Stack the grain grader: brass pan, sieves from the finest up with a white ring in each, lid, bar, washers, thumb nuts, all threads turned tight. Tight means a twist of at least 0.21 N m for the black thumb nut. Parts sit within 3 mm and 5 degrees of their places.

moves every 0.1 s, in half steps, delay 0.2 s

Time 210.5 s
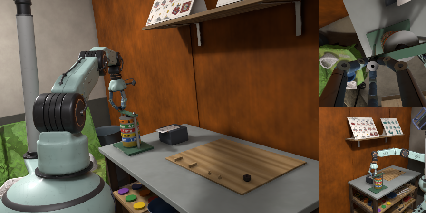C511 R437565640500600507464507407024t500480647i518510647m483510647e432503549

R500500500501606507500t500508496i489494495m509493495
R500500500502608505500t500509496i489494495m510492495
R500500500502608505500t500510496i488494494m511492494
R500500500501608507500
R500500500501608507500
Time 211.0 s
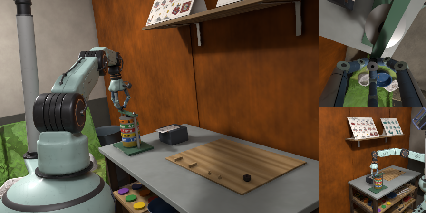C511 R437565640501600507404503473022t500481646i516510646m484510646e432503549

R500500500501608507500
R498500499501608507500
R498500499501608507500
R498500499501608507500
R498500499501608507500
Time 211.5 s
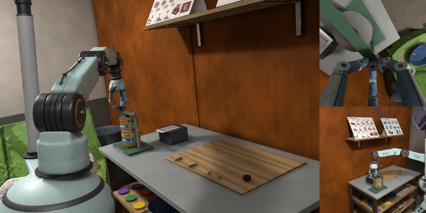C511 R438565640501600507426496568022t500481646i516510646m484510647e432503549

R498500499501608507500
R498500499501608507500
R497500501501608507500m512491493
R497500501501608507500
R497500501502608505500
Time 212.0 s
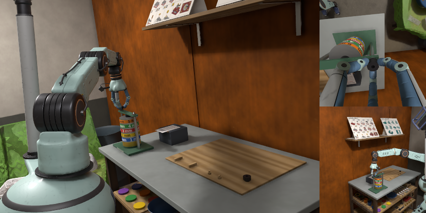C511 R438565640500600507518494598022t500482646i516511646m484510647e432504549

R497500501502608505500
R497500501503608506500
R499500502502608508500t500508496i489491494m511490493
R499500502501608507500
R499500502502606505500
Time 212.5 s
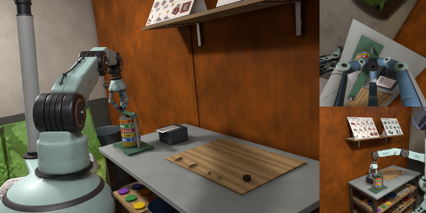C511 R438565640501600507593497536022t500482646i516511646m484510646e432503549

R497500501502608505500
R497500501502608505500
R499500502502608505500
R499500502502608505500
R499500502501608507500
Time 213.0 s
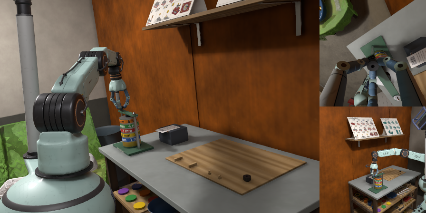C511 R438565639501600507580503440022t500481646i516510646m485509646e432503549

R499500502501602507500
R499500502501564503500
hold
hold
hold
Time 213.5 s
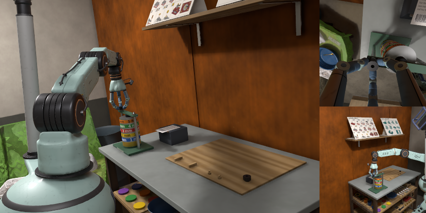C511 R437565640501600506514506401022t500481646i516510646m485509646e432504549

R499498502502500501500t500505498i494496497m505495497
R500496500502496501500t500499500i499500500m501500500
R500496500501474498500t500498500i502501500m498501500
R501498503500448496500t500496500i504502500m496502500
R499498502500422496500
R500500500500402496500
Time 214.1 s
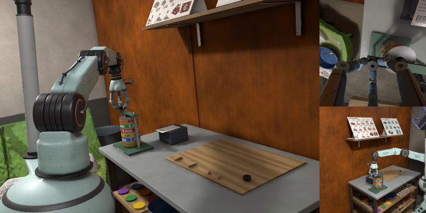C511 R438565640500600507521507403025t500479646i517511647m483510646e432502548

R500500500499394493500i502501500m498501500
R500500500499390493500t500499500m498501500
R500500500499392493500
R502500501499394493500t500499500m498501501
R500500500499392493500t500499500
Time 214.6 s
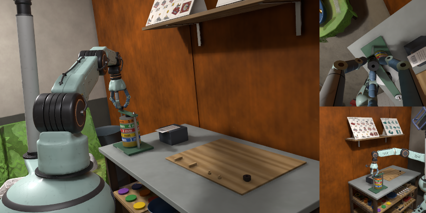C511 R437565640500600507589503455032t500476646i521513647m480512646e432503549

R500500500499392493500
R500500500499392493500
R500500500498392495500
R500500500498392495500
R500500500499392493500
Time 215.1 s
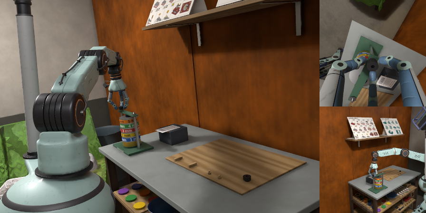C511 R438565640501600508586495552035t500475646i522513647m478513647e432502548

R501500498499392493500
R500500500499392493500
R500500500499392493500
R500500500499392493500
R500500500499392493500
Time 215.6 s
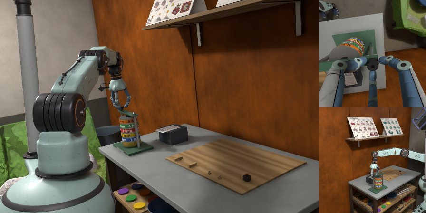C511 R438565640500600508502492600035t500475646i522513647m478513647e432503548

R500500500499392493500
R500500500499392493500
R500500500499394493500
R500500500499392493500
R500500500499392493500
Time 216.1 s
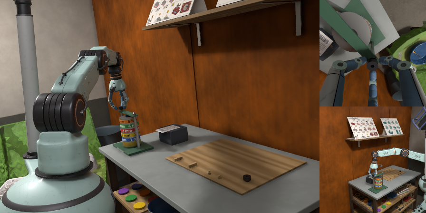C511 R438565640500600508416496554035t500475646i522513647m478513647e433502548

R500500500499392493500
R500500500499392493500
R500500500499392493500
R500500500499392493500i499499500m501499500
R500500500499394493500t500503499i495497498m505497498
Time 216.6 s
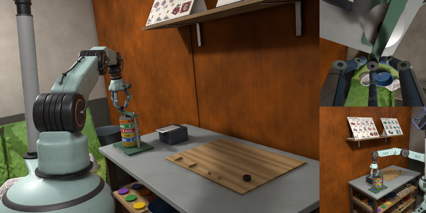C511 R438565640500600507410503457035t500475646i522513647m478513647e433503549

R500500500499400493500t500504500i496498500m504497500
R500502500500436496500t500510500i496498500m504497500
R500502500500480500500t500503501i498498501m503498501
R500502500501522503500t500499500i496498500m504498500
R498502499501552503500i501500500m505498500
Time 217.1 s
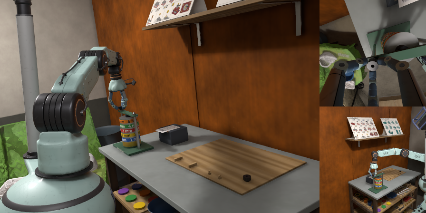C511 R438565640501600507475507403026t500479646i518511646m482510646e432503548

R498500499500578504500t500506498i495498498m504498498
R499500502501596507500t500510497i490496495m509494495
R502502501501606507500t500513496i487493494m511492493
R500500500501608507500t500511496
R500500500501608507500i489492494
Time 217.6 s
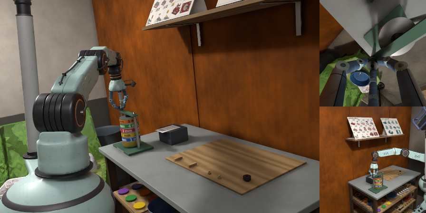C511 R437565640500600508429505429023t500480646i517510646m486511647e433502548

R500500500501608507500m510491494
R500500500501608507500
R498500499501610507500
R498500499501608507500
R498500499500608509500
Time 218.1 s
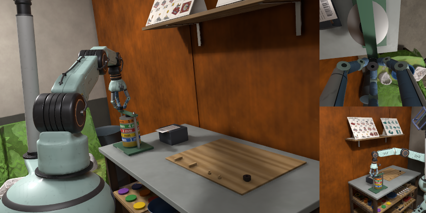C511 R438565640501600508402499522021t500481646i516510646m486511646e432502548

R498500499500608509500
R498500499501610507500
R498500499502610508500
R498500499502608508500
R497500501501606507500
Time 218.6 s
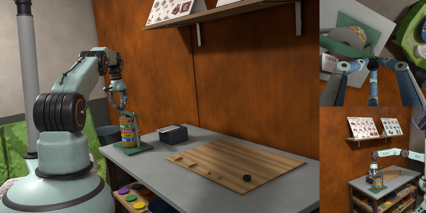C511 R438565640501600507467494594021t500482646i516510646m485511647e432503549

R497500501501608507500
R497500501502610508500
R497500501502608508500
R497500501501608507500
R499500502502610505500
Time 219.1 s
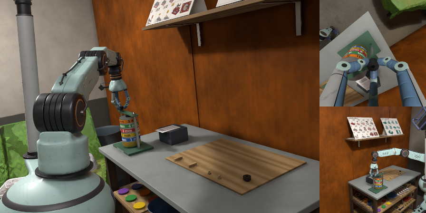C511 R438565640501600507555494583021t500482646i516511646m486511647e433503549

R499500502502610505500
R499500502503608506500
R499500502502608508500
R499500502501608507500m508490495
R499500502501608507500
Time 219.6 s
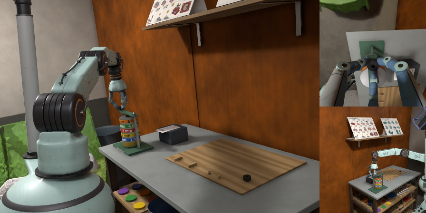C511 R438566640501600507599500488021t500482646i517510646m486511646e432503548

R499500502502610505500
R499500502502608505500
R499500502502600505500
R499500502501562503500
hold
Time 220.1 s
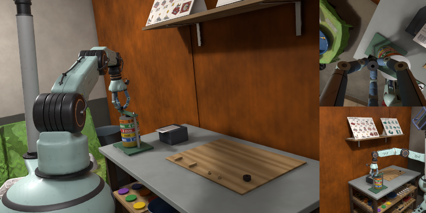C511 R437566640500600507541507409021t500482646i517510646m486511646e432503548

hold
R500500500500500500500
hold
Ri490493495m506491496
Rt500506497i494496497m503494497
Rt500502499i498499499m501498499
R500498500500496500500t500499500i501500500m499501500
R499498502498476499500t500497500i503501500m498502500
